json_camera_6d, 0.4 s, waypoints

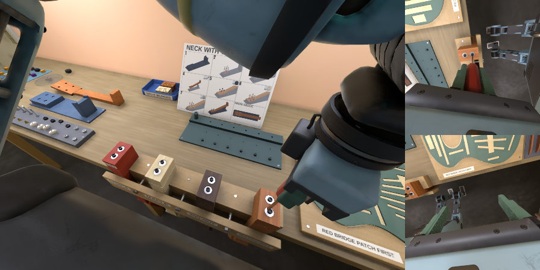R 403 125 82, 0 67 75, 94 25 -23, 110. L 136 85 225, -1 67 75, -66 55 -50, 26. Base. Head 20 48. Camera 447, 0 -67 -74
{"right": {"position": [0.403, 0.125, 0.082], "rotation": [0.342, -0.701, 0.626, 0.940, 0.254, -0.229], "gripper": 0.110}, "left": {"position": [0.136, 0.085, 0.225], "rotation": [0.747, 0.500, -0.439, -0.665, 0.554, -0.501], "gripper": 0.026}, "base": [0.000, 0.000, 0.000], "head": [0.350, 0.839]}

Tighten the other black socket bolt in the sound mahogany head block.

{"right": {"position": [0.404, 0.125, 0.082], "rotation": [0.342, -0.701, 0.626, 0.940, 0.254, -0.228], "gripper": 0.110}, "left": {"position": [0.136, 0.086, 0.226], "rotation": [0.747, 0.500, -0.438, -0.665, 0.553, -0.502], "gripper": 0.000}, "base": [0.000, 0.000, 0.000], "head": [0.349, 0.839]}
